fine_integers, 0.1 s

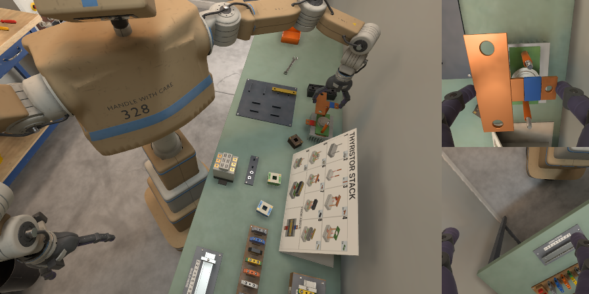R 314 -352 290, 0 0 -100, 0 100 0, 126, tips 0 -74 146, 0 74 147. L 272 660 155, -1 0 -100, 78 63 0, 90, tips 0 54 146, 0 -53 147. Base. Camera 567 -106 918, -43 29 -86, 57 82 -1
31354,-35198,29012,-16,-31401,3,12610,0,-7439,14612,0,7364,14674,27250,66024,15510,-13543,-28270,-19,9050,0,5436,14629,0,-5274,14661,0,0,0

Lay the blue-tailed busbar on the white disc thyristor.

31369,-35205,29007,-16,-31411,-14,12610,0,-7436,14613,0,7360,14675,28825,66164,15411,-13537,-28268,-17,7551,0,4681,14668,0,-4294,14692,7,-23,-2
